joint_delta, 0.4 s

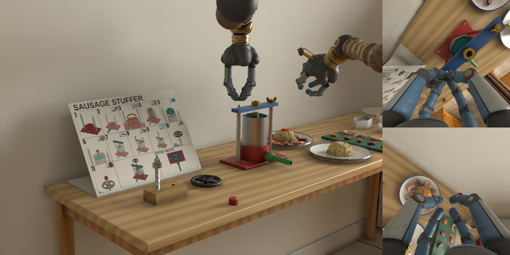R joints 76 -20 -35 109 7 -42 60, 582 -500 248, 70 -37 -61, -41 -91 8, 28, tips 0 -24 179, 24 0 179, 0 24 179, -23 0 179. L joints 5 46 -73 72 43 -89 141, 640 -120 253, 0 -1 -100, -17 -99 1, 13, tips 0 15 178, 16 0 178, 0 -17 178, -16 0 178. Torso joints 661. Base. Camera -421 1427 591, 62 -75 -24, -77 -64 0

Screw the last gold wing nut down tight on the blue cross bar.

R500500500500500500500499t500500500m500500500r500500500 L499495498495495506498488t500491495i487500493m500513492r513500493 B500500500
